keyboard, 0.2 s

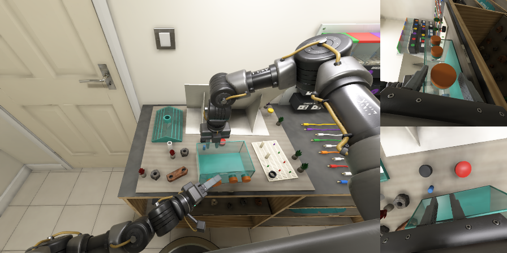R 95 573 396, 0 100 0, 100 0 7, 28. L 85 576 231, 78 21 58, -26 97 0, 69. Base. Head -9 49. Camera 1465, 0 75 66, 100 0 0

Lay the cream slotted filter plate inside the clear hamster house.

R> r1 L> s1
